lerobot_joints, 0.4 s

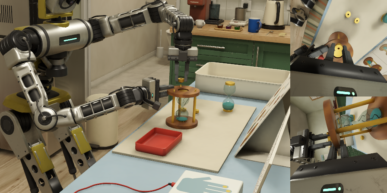R joints 33 7 -40 88 -93 35 35, 502 130 939, 31 95 0, 0 0 -100, 12. L joints 113 30 -110 77 -69 87 165, 522 175 979, 0 0 -100, 85 53 0, 24. Torso joints 349. Base. Camera 1401 -1405 1451, -53 80 -29, 83 56 3
{"right_j1.pos": 32.9, "right_j2.pos": 7.0, "right_j3.pos": -39.5, "right_j4.pos": 88.4, "right_j5.pos": -92.9, "right_j6.pos": 35.4, "right_j7.pos": 34.9, "right_grip.pos": 11, "left_j1.pos": 112.5, "left_j2.pos": 30.5, "left_j3.pos": -110.1, "left_j4.pos": 77.2, "left_j5.pos": -69.3, "left_j6.pos": 86.7, "left_j7.pos": 165.0, "left_grip.pos": 22, "t1.pos": 348.7, "forward.pos": 0.0, "left.pos": 0.0, "turn_left.pos": 0.0}

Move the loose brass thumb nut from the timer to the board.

{"right_j1.pos": 32.9, "right_j2.pos": 7.0, "right_j3.pos": -39.5, "right_j4.pos": 88.4, "right_j5.pos": -92.8, "right_j6.pos": 35.4, "right_j7.pos": 34.8, "right_grip.pos": 0, "left_j1.pos": 111.2, "left_j2.pos": 31.3, "left_j3.pos": -107.1, "left_j4.pos": 68.8, "left_j5.pos": -71.2, "left_j6.pos": 91.5, "left_j7.pos": 130.6, "left_grip.pos": 0, "t1.pos": 348.7, "forward.pos": -0.2, "left.pos": 0.0, "turn_left.pos": 0.0}
